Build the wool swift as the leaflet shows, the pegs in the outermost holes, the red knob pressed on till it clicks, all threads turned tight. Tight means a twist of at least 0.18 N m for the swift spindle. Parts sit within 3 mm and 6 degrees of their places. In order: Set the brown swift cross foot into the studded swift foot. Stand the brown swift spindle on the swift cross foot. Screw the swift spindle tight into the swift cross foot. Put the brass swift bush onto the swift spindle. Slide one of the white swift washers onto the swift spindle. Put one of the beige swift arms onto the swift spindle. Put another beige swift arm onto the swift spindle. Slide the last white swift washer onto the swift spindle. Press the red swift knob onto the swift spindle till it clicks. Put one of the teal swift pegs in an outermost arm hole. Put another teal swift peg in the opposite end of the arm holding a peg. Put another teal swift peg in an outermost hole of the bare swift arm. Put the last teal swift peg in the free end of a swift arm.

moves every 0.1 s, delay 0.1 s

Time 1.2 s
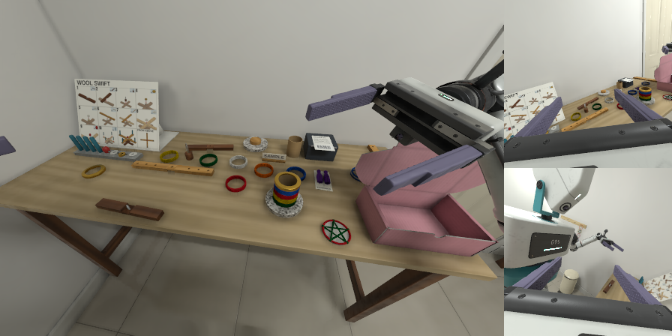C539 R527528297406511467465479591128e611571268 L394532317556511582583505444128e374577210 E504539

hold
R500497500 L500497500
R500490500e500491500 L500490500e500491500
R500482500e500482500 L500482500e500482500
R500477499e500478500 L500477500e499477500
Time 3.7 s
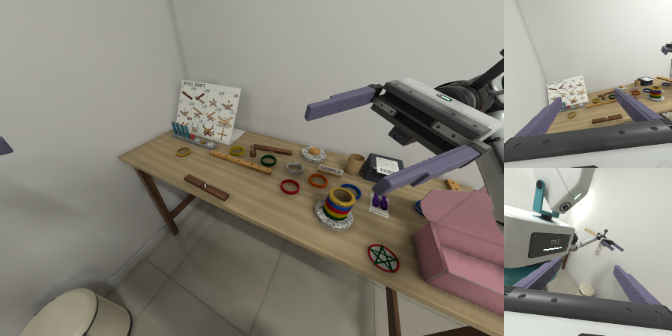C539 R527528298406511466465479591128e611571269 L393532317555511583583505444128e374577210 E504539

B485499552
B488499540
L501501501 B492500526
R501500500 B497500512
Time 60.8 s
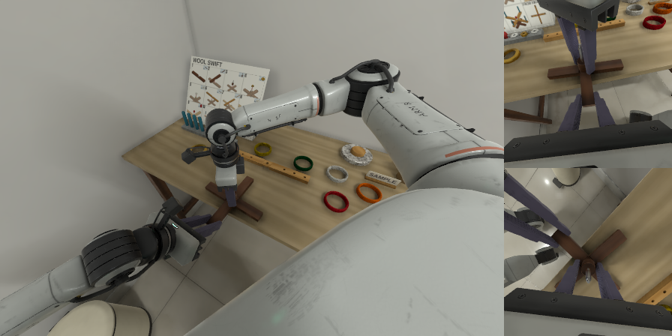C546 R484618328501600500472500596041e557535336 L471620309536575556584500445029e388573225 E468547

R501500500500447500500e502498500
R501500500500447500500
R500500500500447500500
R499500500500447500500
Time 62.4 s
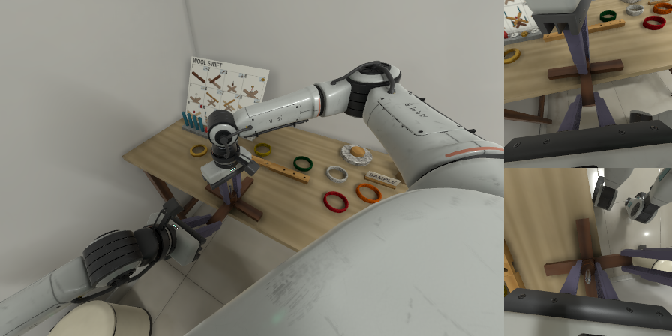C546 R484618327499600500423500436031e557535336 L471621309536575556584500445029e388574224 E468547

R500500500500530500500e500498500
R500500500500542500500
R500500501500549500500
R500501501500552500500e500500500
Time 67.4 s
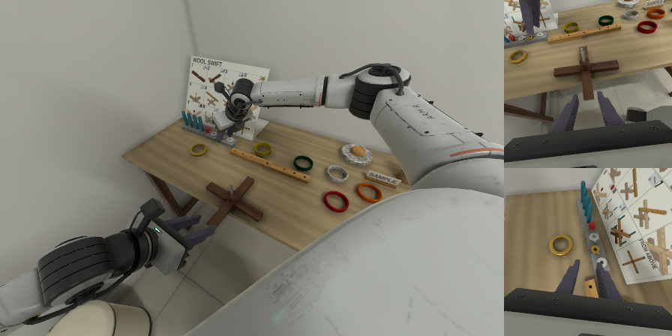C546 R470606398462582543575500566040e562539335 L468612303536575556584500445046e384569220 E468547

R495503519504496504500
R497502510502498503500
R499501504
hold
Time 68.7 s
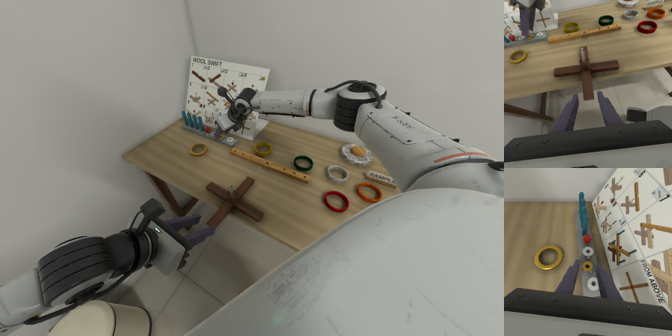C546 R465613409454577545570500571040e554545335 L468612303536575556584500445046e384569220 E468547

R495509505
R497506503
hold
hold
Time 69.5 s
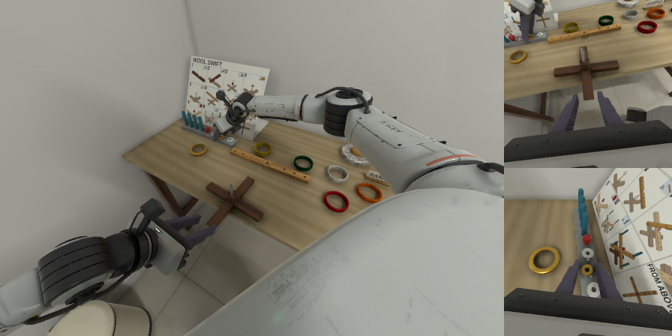C546 R463616411454577545570500571026e551547335 L468612303536575556584500445046e384569220 E468547

hold
hold
R500500500500500500496
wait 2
R500497500
R500493500
R500488500
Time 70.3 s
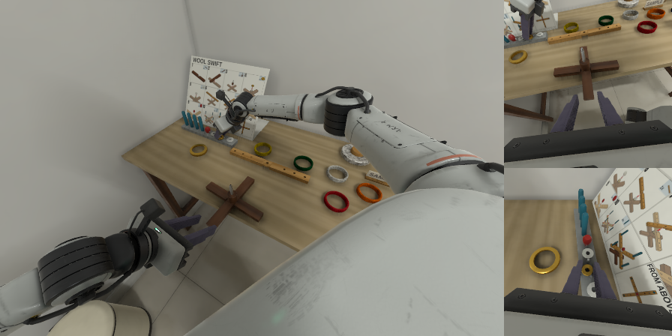C546 R463615411454577545570500571026e551546335 L468612303536575556584500445046e384569220 E468547

R500484498
R503480486500497500500
R506479473500494500500e527484501
R508480463500491500500e533484499
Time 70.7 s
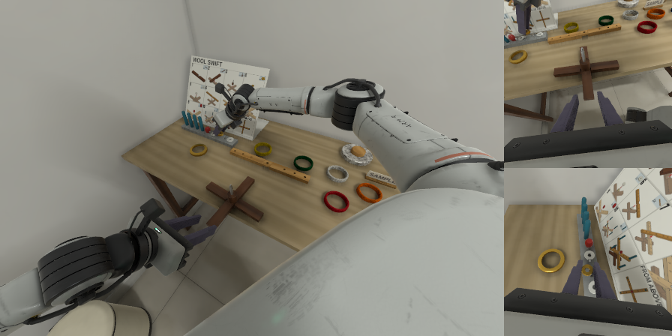C546 R464606405452576544567500574026e558541335 L468612303537575556584500445046e384569220 E468547

R509483456500489500500e537487496
R511486453499488500500
R511488452499488500500
R510489451499488500500
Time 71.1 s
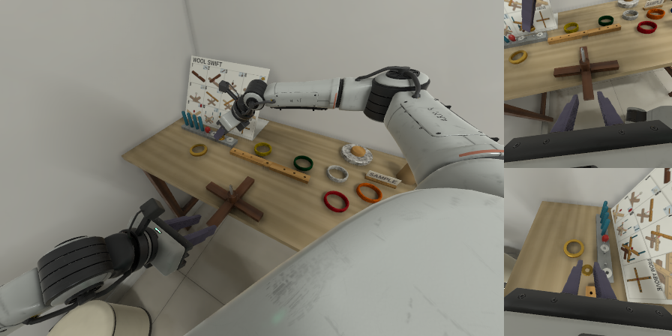C546 R469600386446576535554499584026e574537333 L468612303537574556584500445046e384569220 E468547

R510491450499487500500
R511492451499487499500
R511493451499488499500
R510493450499488500500e524496489
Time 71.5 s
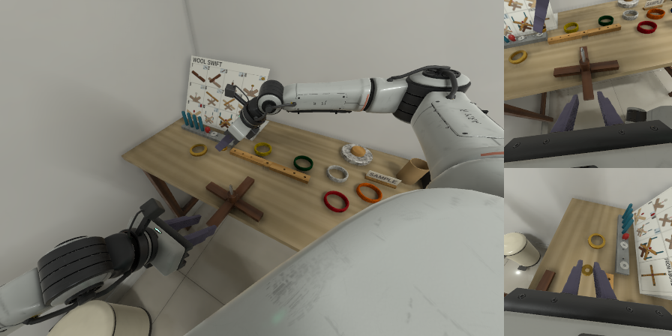C546 R473596364441577525538499592026e586536329 L468612303537574556584500445046e384569220 E468547

R511495450499487500500e523497489
R511496450499487500500e520498489
R511498450499488500500
R511499454500489500500
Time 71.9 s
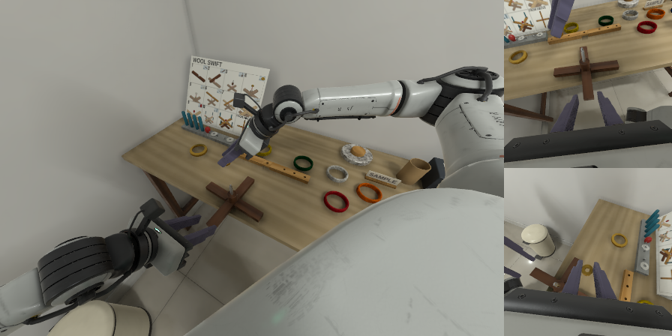C546 R478594342437576514521500598026e595535324 L468612303537575556584500445046e384569220 E468547

R510501460500490500500
R506502472499492500500
R503502482499495500500
R502501490
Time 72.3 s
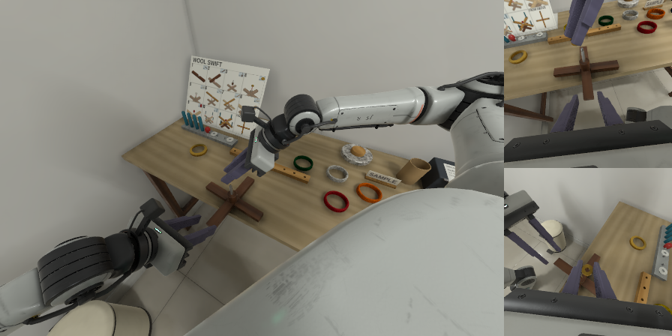C546 R481594329436576506509500600026e599536321 L468612303537575556584500445046e384569220 E468547

R501500496
R501500499
hold
R500500500
hold
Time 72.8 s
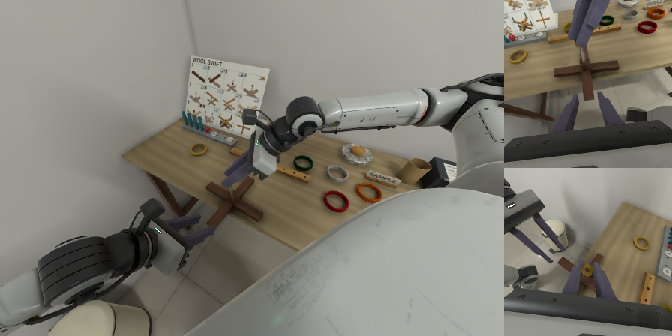C546 R481594328436576506509500600026e600536321 L468612303536575556584500445046e384569220 E468547

hold
R501502499500499499500
R501504498
R501507499
R501509499
R500511500
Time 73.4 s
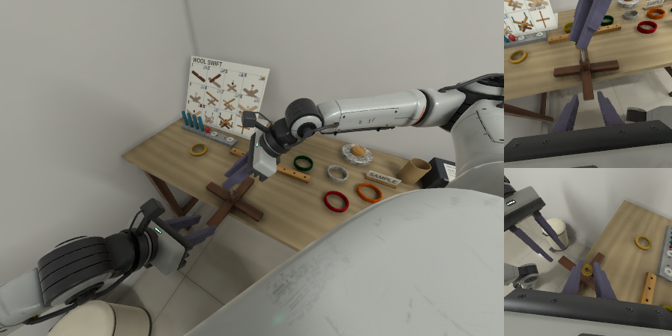C546 R482596328436577505508500600026e599536321 L468612303536575556584500445046e384569220 E468547

R500512500
R500516500
R500521500
R500518500e497502502
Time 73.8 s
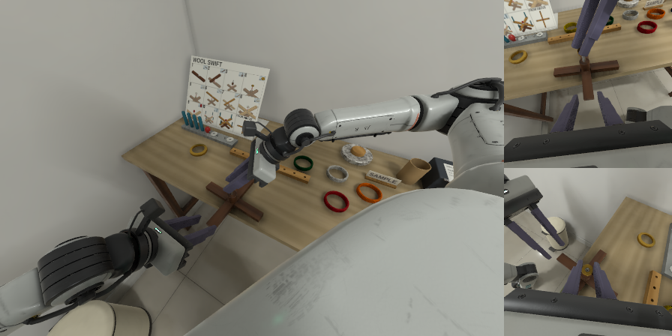C546 R482603328436577505508500600026e599539321 L468612303536575556584500445046e384569220 E468547

R500512500
R500507500
R500505500
hold
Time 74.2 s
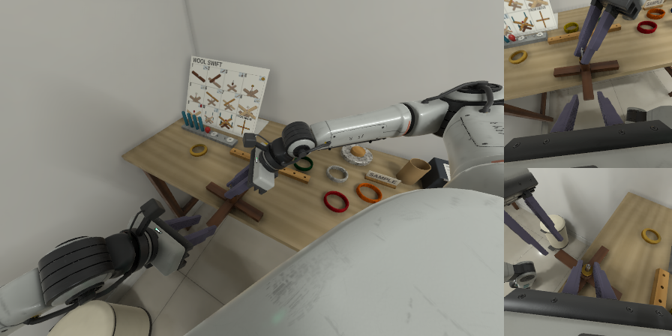C546 R482608327436577505508500600026e598539322 L468612303536575556584500445046e384569220 E468547

hold
R500501500500500500514
hold
hold
hold
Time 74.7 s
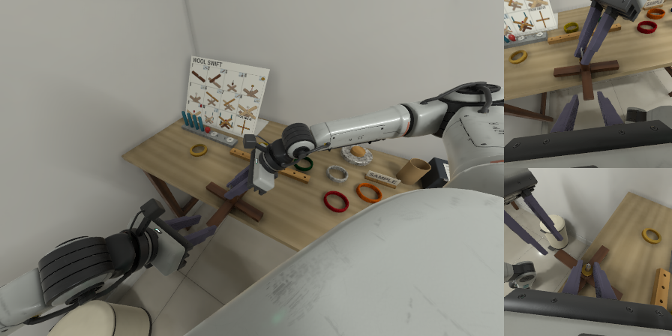C546 R482609328436577505508500600041e598539322 L468612303536575556584500445046e384569220 E468547

R501499500
R503496500
R506492500
R509488499
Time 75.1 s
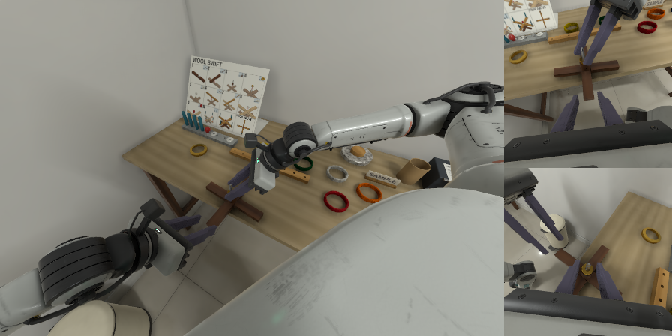C546 R483607328436577505508500600040e600539321 L468612303536575556584500445046e384569220 E468547

R512485499
R516481499
R517478501500501500500
R512479514500504500500
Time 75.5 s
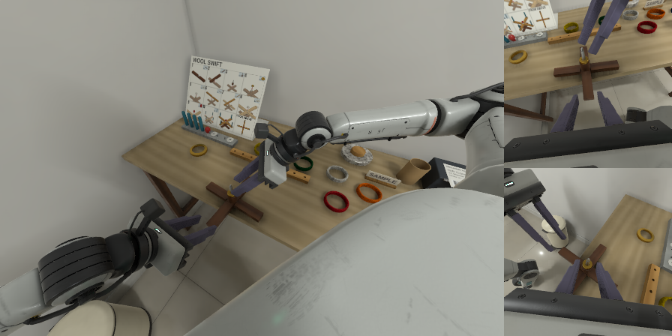C546 R490599327436577506509500600040e607537315 L468612303537574556584500445046e384569220 E468547

R506484529500508500503
R499492543500511500500
R494500549500513500500
R492505551500514500500
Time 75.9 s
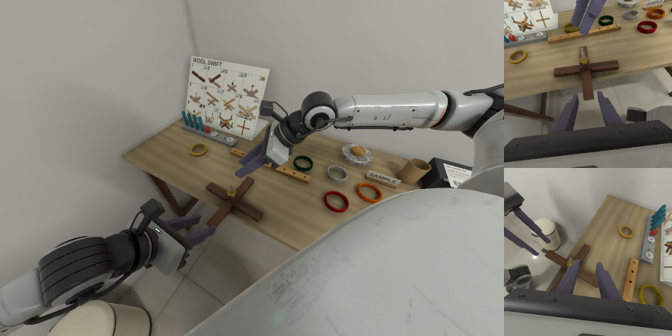C546 R490595344438577515524500597044e605536316 L468612303536575556584500445046e384569220 E468547

R491507551500514500500e480499517
R491509551500514500500e478498517
R490510551501514500500e476500515
R490512550501513500500e475502516
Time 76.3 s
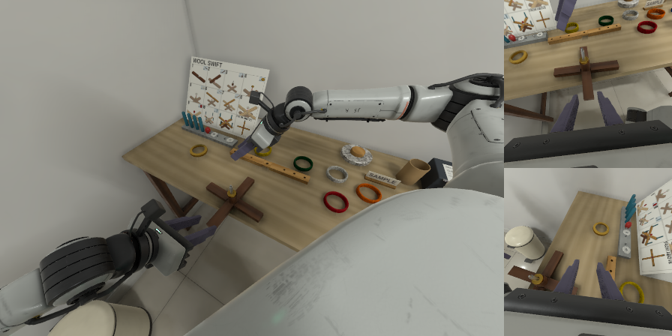C546 R486599367442577527544501590043e595536324 L468613303536575556584500445046e384569220 E468547

R490512550501513500500e473502516
R490512550501514500500
R490513549501513500500
R491512545501512500500
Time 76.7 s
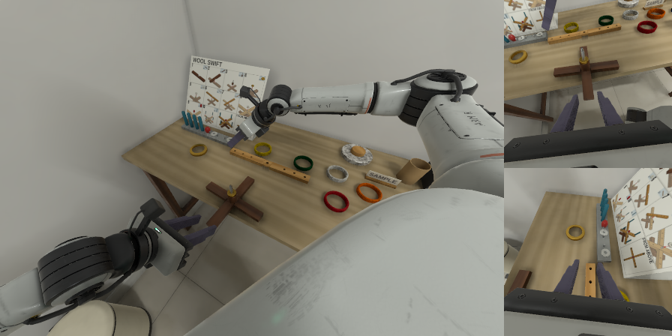C546 R482604388449577538560500580043e583538330 L468612303536575556584500445046e384569220 E468547

R493511539501511500500
R495507529501508500500
R497505518501505500500
R498502510501503500500
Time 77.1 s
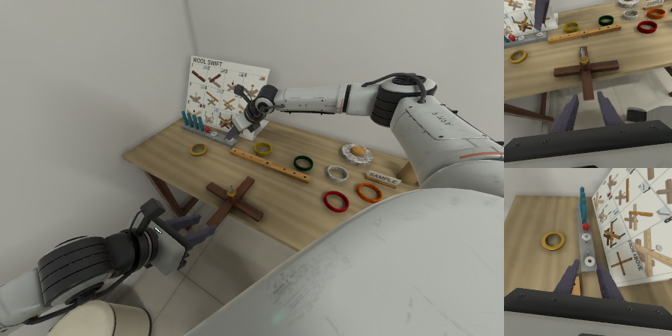C546 R480607401454577544569500572043e574540333 L468612303536575556584500445046e384569220 E468547

R499501505500502500500
hold
R500500500
hold
hold
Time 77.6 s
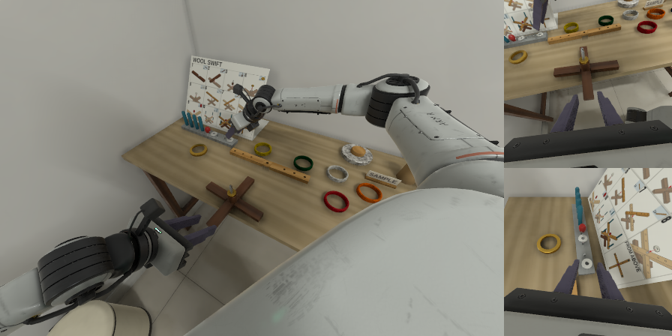C546 R479608403455577545571500571043e572540333 L468612303536575556584500445046e384569220 E468547

hold
R496506503
R492512506
R491515507
R492513508
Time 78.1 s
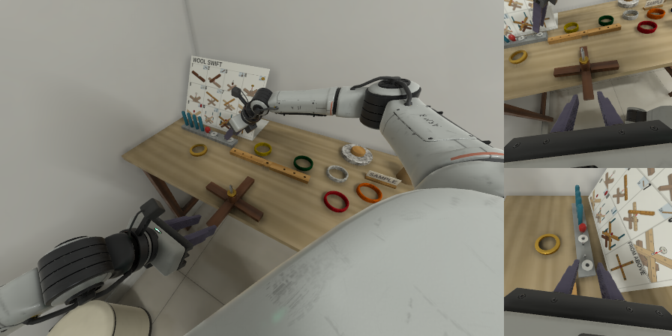C546 R477612405455577545571500571043e568542334 L468612303536575556584500445046e384569220 E468547

R493511507501500501500
R494509505
R497506503500500500500
hold
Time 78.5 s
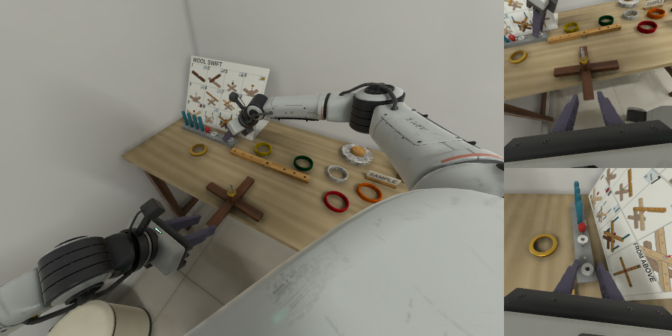C546 R474616407454576545571500571043e565545335 L468612303536575556584500445046e384569220 E468547

R500501501
R500500501500500500483
hold
R500500500
hold
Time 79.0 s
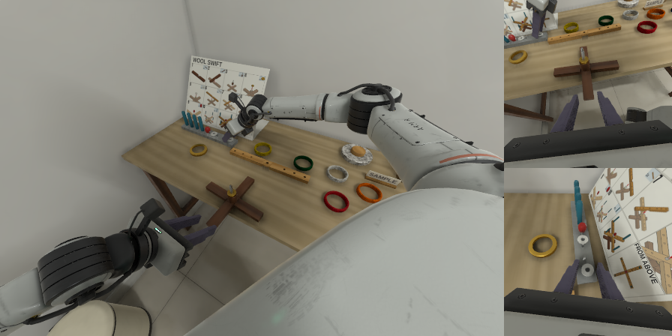C546 R474616407454577545570500571043e564545335 L468612303536575556584500445046e384569220 E468547

hold
hold
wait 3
R500497500
R500493500
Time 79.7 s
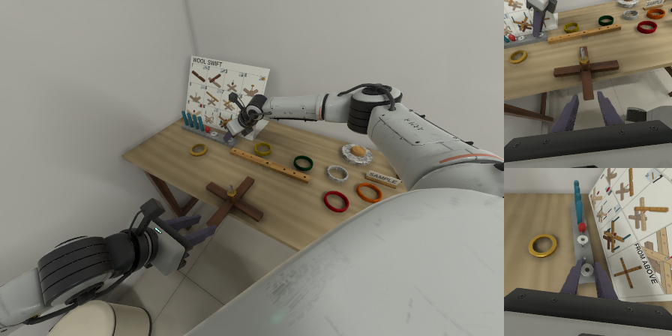C546 R474616407454577545571500571030e564545335 L468612303536575556584500445046e384569220 E468547

R500488500
R500484497500499500500e503489501
R501479485500496500500
R503477471500493500500
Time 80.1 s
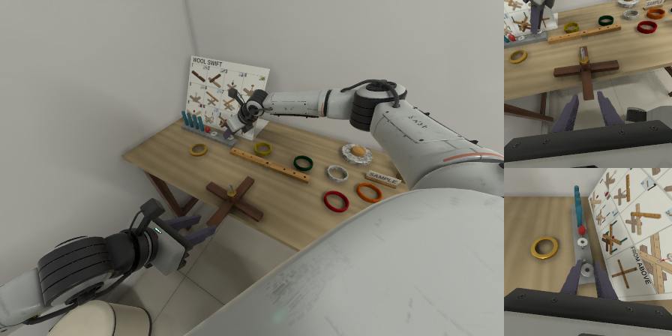C546 R474610406454576545570500572030e567540334 L468612303536575556584500445046e384569220 E468547

R504479459500490500500
R504482452499488500500
R505485449499486500500
R505487448499486500500
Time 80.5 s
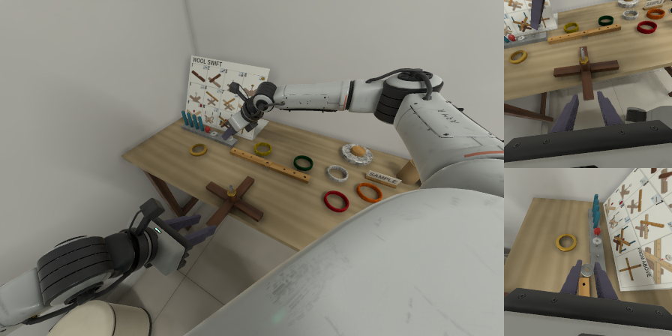C546 R476601388447576538558500582030e581537331 L468612303537574556584500445046e384568220 E468547

R505489447499486500500
R505490446500486499500e523494489
R505491446500486500500e522494489
R505493445499486500500
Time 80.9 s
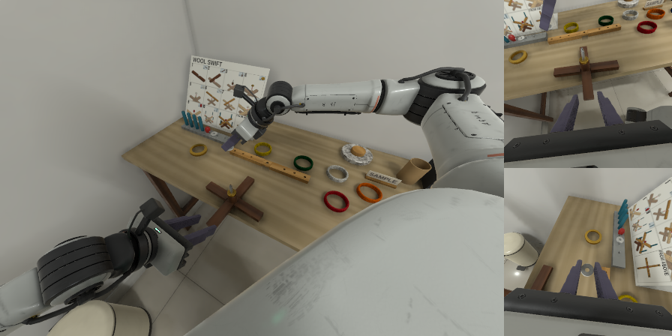C546 R478596365441576526540499592030e591535326 L468612303537574556584500445046e384568220 E468547

R506495445499486500500
R506496446499486500500
R505499450499487500500
R504500456499488499500
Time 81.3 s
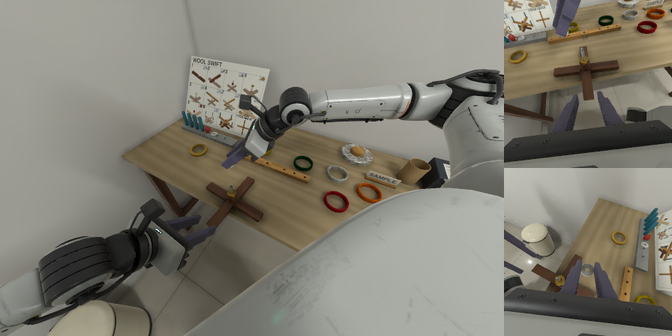C546 R481594341437576514521500598030e598536322 L468613303537574556584500445046e384569220 E468547

R504501467499491499500
R502502479499495500500
R501502489500497500500
R501501495
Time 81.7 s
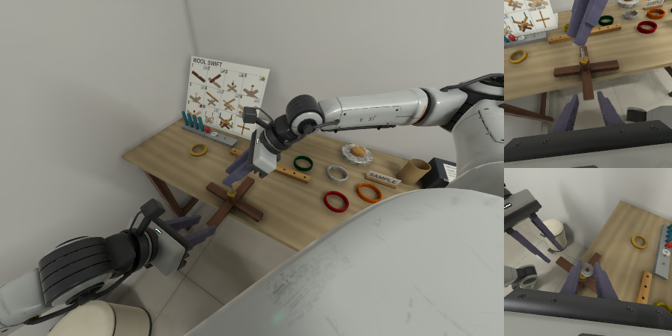C546 R482594328436577506509500600030e600536320 L468613303536575556584500445046e384569220 E468547

hold
hold
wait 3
R499502500499500501500
R499504500
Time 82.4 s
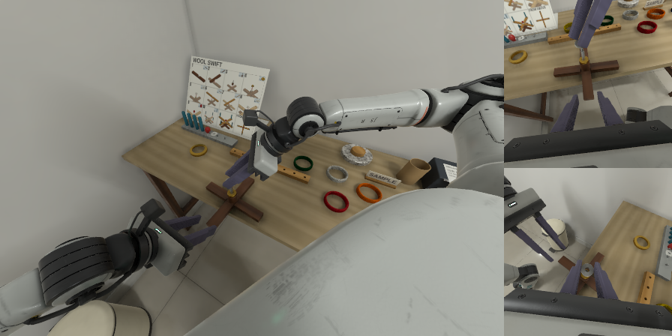C546 R482595328436577506509500600030e600536320 L468613303536575556584500445046e384569220 E468547

R500507500
R500509500
R499510500
R500511500e497500502
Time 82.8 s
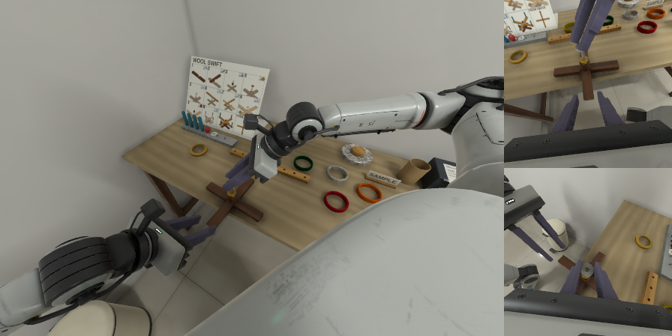C546 R482598328436576505509501600030e600537321 L468613303536575556584500445046e384569220 E468547

R500515500
R500518500
R500515500
R500509500
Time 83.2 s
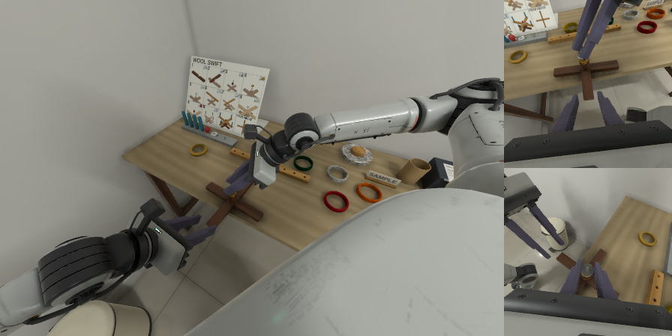C546 R482605328435576505509501600030e599538321 L468612303536575556584500445046e384569220 E468547

R500505500
R500503500
hold
hold
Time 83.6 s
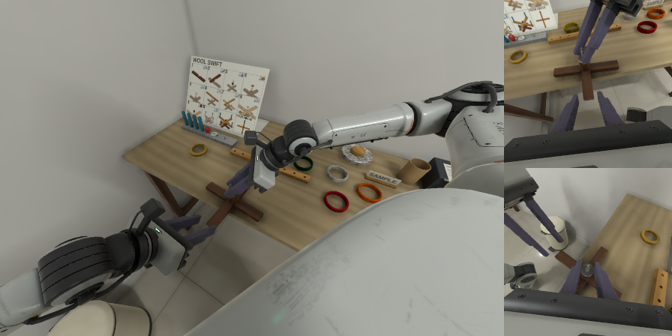C546 R482606328435576505509501600030e599539321 L468612303536574556584500445046e384569220 E468547

hold
R500501500500500500514
hold
hold
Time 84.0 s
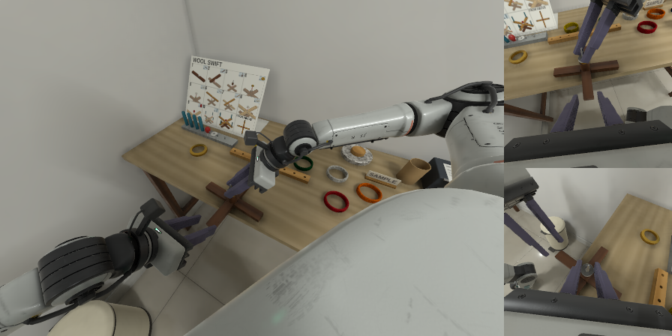C546 R482606328435576505509501600030e599539321 L468612303536575556584500445046e384569220 E468547

hold
hold
hold
R501498500
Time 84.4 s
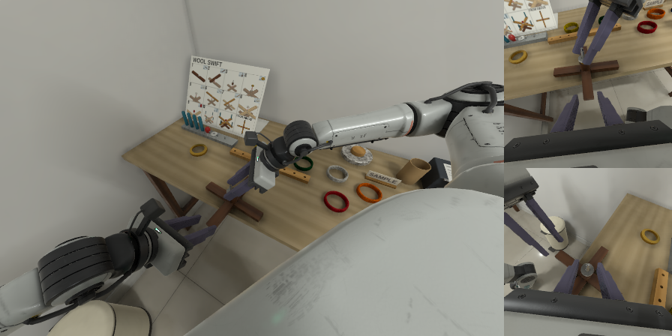C546 R482607328435576505509501600044e599539321 L468612303536575556584500445046e384569220 E468547

R504494500
R508490499
R511487499
R514483499
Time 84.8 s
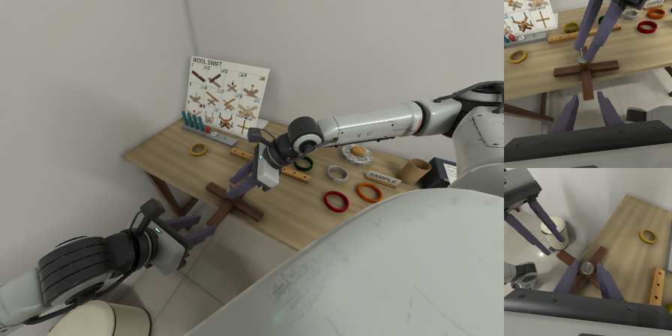C546 R485603327435576505509501600044e602538318 L468612303537574556584500445046e384569220 E468547

R518479499
R513474503500503500500
R502470510500508500500
R490468518500513499500
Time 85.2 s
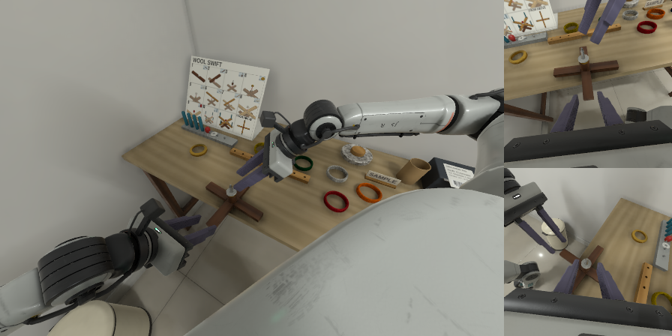C546 R490592329436576509515501599044e608536314 L468612303536574556584500445046e384569220 E468547

R479467524500517499500e476486521
R473468528500520500500e467482525
R471470528500521500500
R470471528500521500500
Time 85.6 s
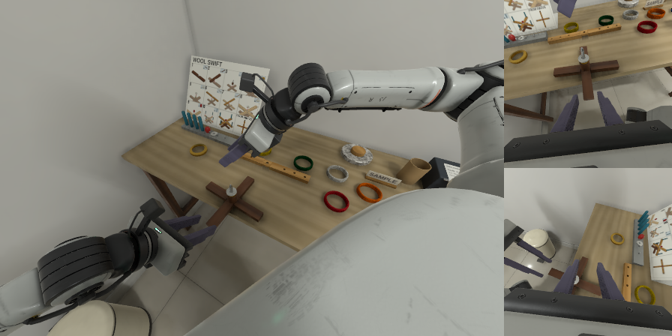C546 R479577340442577526542501591044e594528324 L468612303536575556584500445046e384568220 E468547

R469471528501520500500
R471473526501519500500
R474475523500518500500
R480480518500514501500
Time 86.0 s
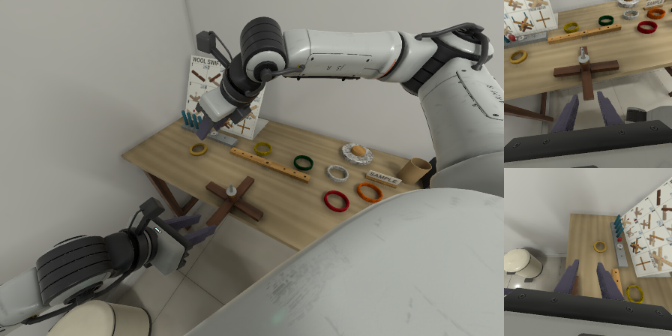C546 R467565352452577542566500575044e574520331 L468612303536575556584500445046e384568220 E468547

R487486512501509501500
R494492507501505500500
R497496504500503500500
hold
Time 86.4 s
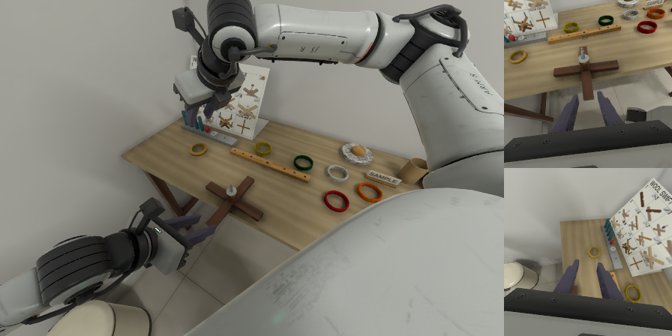C546 R463561356456577547573500568044e567517332 L468612303536575556584500445046e384568220 E468547

hold
R500500500
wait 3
B498500500
B495500502
B491500505
